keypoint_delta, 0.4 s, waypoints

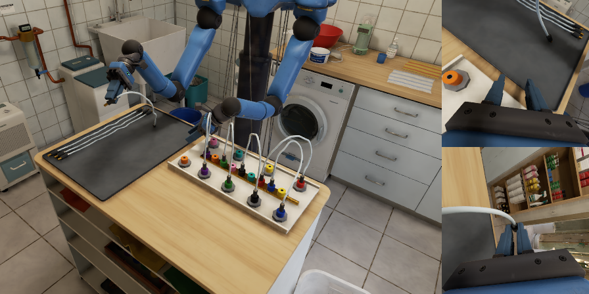R -343 533 968, -17 44 -88, -28 -88 -38, 12. L -86 762 1092, -70 71 9, 12 0 99, 44. Base. Camera 820, 3 60 80, 100 -5 0

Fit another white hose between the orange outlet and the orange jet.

R552470520533464480525493496 L500504500 B500500500
